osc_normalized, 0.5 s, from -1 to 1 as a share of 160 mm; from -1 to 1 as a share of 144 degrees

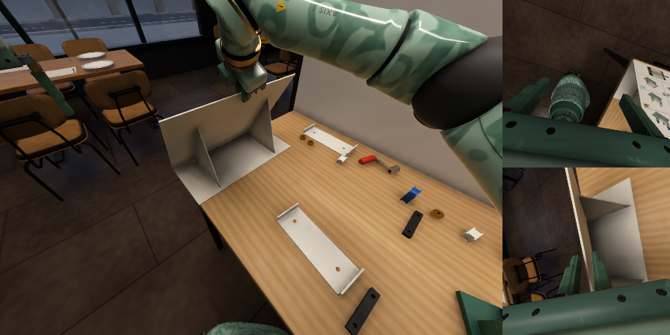R 623 64 261, 58 8 -81, -60 -62 -50, 18. L 411 410 293, 0 0 -100, 77 -64 0, 110. Base. Head 5 47. Camera 194 7 444, 68 6 -73, 8 -100 0

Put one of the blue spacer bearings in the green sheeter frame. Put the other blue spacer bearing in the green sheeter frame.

[-0.121, -0.018, 0.347, 0.000, 0.000, 0.000, 0.68, -0.003, -0.005, 0.178, -0.002, -0.001, 0.028, -1.00, 0.000, 0.000, 0.000, 0.000, 0.000]
